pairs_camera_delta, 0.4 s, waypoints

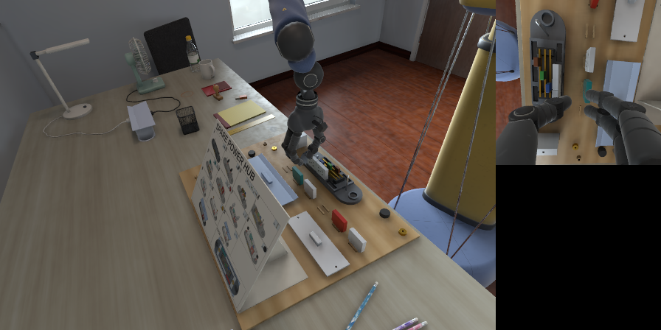R 178 -31 923, 7 78 62, -91 31 -29, 22, tips 0 -23 177, 15 22 178, -15 21 178. Camera 707, -13 -75 -65

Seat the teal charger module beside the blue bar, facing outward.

position x=-18 y=+27 z=+1 rotation rx=+0.4 ry=+0.3 rz=+0.3 grip=+1 thumb thumb_x=+0 thumb_y=+0 thumb_z=+0 index index_x=+0 index_y=+0 index_z=+0 middle middle_x=+0 middle_y=+0 middle_z=+0
